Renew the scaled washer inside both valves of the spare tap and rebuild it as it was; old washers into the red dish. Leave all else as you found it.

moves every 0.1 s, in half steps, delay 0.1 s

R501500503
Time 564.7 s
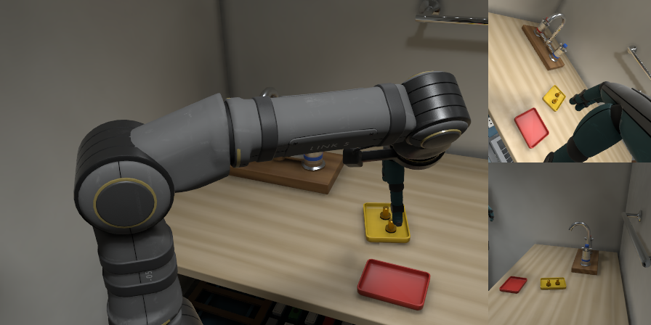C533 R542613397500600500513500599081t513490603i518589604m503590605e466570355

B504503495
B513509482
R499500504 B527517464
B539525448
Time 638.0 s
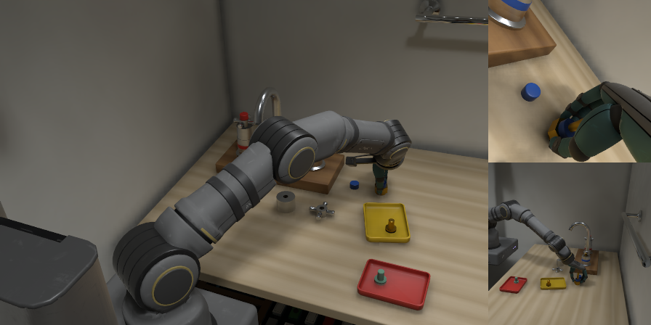C533 R565686503500600500523500597023t513520604i518555605m503555605e506611429

R441422536500492500500
R419408550500490500500
R406404556500488500500t501510498
R400406560500486500500t501511498i499494498m500495498
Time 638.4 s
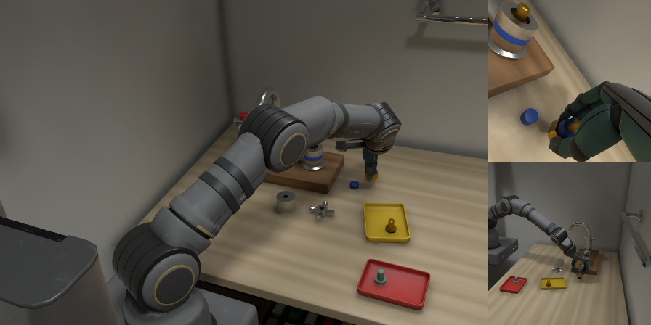C533 R558676508500600500520499598023t513520604i518555605m503555605e502604429

R397412563499486502500t501513497i499493498
R392426566499484502500e443468524
R390446565499484502500i500492498m501494498
R404468557500486500500t500513497
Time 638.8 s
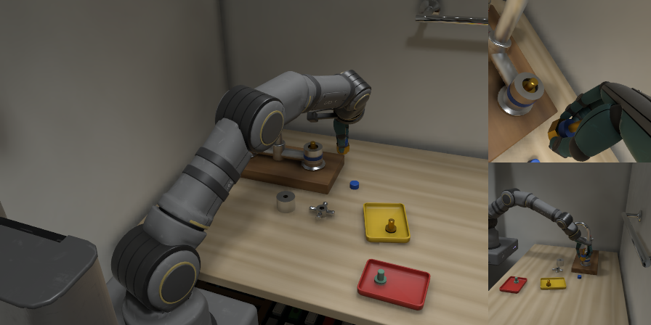C533 R542663517500600500513500599022t513520604i517555605m503555605e494597432

R427484544500490500500
R457494527
R478496514
hold
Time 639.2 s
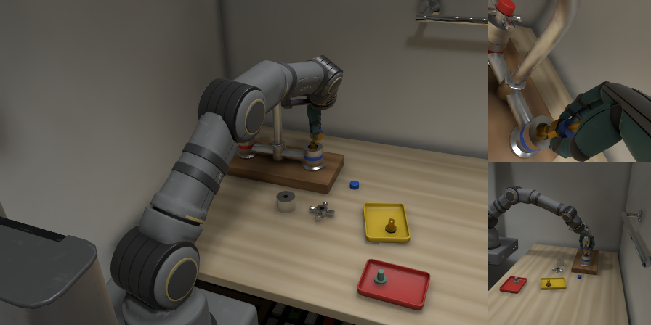C533 R529659525500600500506500600022t512520604i518554605m504555605e488595435

hold
hold
hold
R500504500501500496500
R497508501504500495500
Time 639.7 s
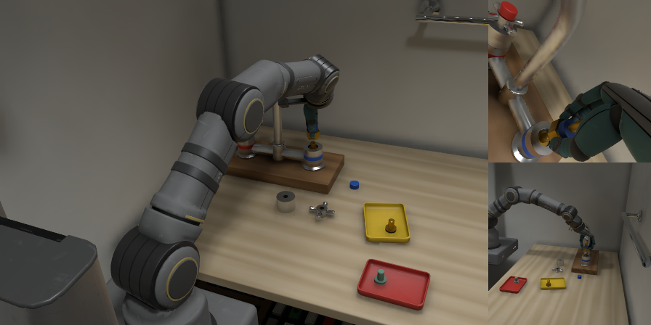C533 R528659526500600500506500600022t512520604i518554605m504555605e487595435

R497514501
R497516501503500497500
R500520500
R500524500
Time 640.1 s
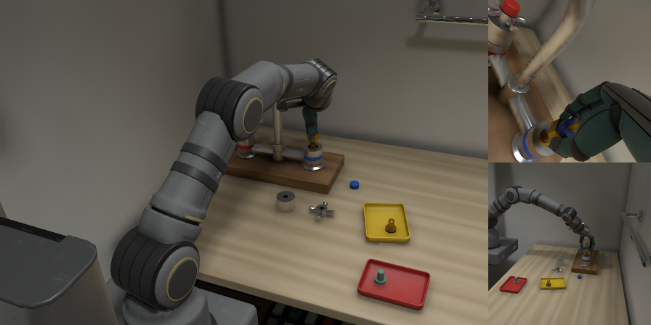C533 R528661526502600502506498600022t512520604i518554605m504555605e487595435

R500524500
R502524501
R502516501
R502508501500502500500
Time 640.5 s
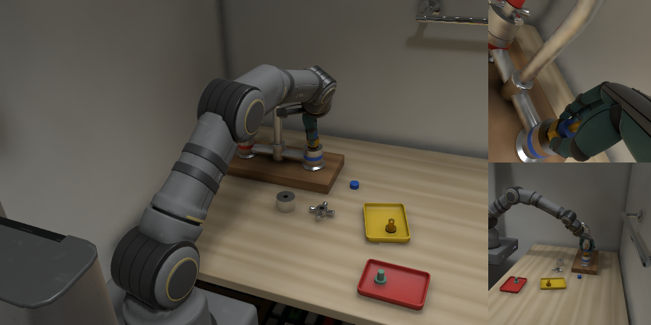C533 R528664526502600502506498600022t512520604i518554605m504555605e488596436

R500502500500514500500
R501500498500528500500
R500500500502542501500t502513497m500493498
R501498498502548501500
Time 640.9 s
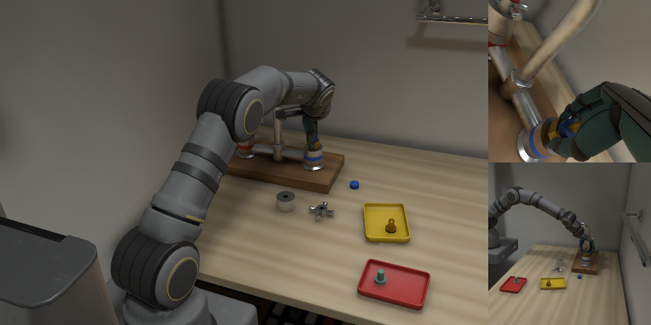C533 R528666526503600502511498599022t512520604i518554605m504555605e487595436

R501498498502538501500
hold
hold
hold
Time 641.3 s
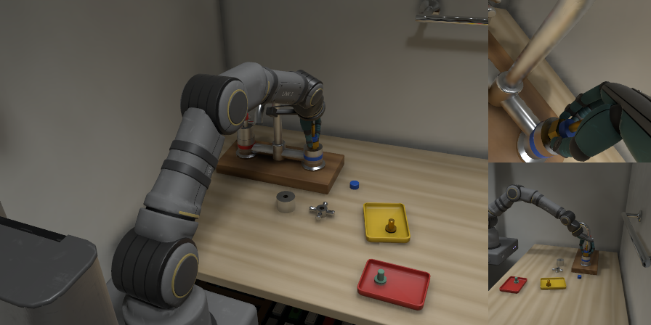C533 R528665526503600502532497595022t512520604i518554605m503555606e481593437

hold
hold
R501500498500498500500t501506499i499496499m500496499
R501500498500496500500t499500500i500499500m500499500
Rt500499500i500501500m500501500
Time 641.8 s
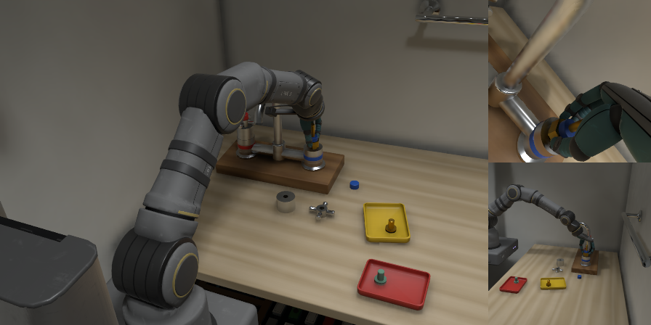C533 R528665526503600502533497594022t512520604i518555605m503556606e481593438

Rt500498500i500502500m500502500
Rt500498500i500502500m500502500
R496500499498496499500t500497500i500502500m500503500
R471502498497484501500t500495500i500508499m500507499
R451502495497468503500t501497500m500506499
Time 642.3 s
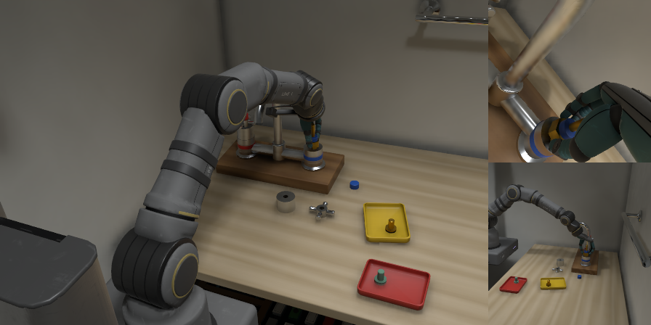C533 R528666526503600502531497595028t512517604i518557606m503558606e481593437

R464504481496454505500t501499500i500505500
R498500470497450503500
R545498469499462504500
R574498482499476502500m500499500
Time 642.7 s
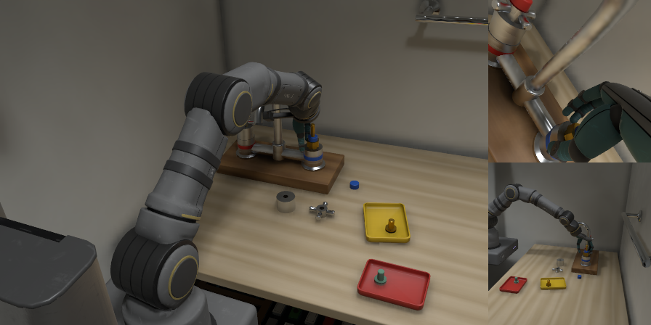C533 R522666524501600500512500599037t512515604i518564605m503564605e484592434

R584500502
R574500520m500492499
R539500535i498494499
R494500542i498495499m500499500
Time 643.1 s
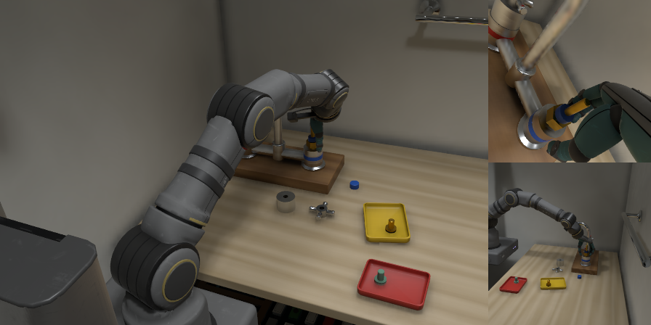C533 R533666524500600500502500600038t513515604i519567606m503564605e492599435

R451500536i499499500
R425500520
R423498496
R430498477
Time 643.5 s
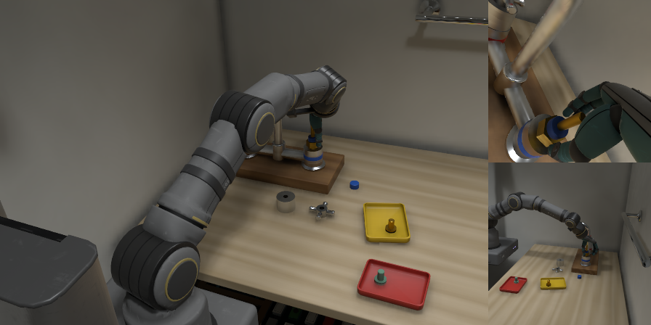C533 R530666529500600500502500600038t509512604i517564605m503563605e491602438

R465498462t505506500
R506500453t502503500
R549500462t500501500
R576500478
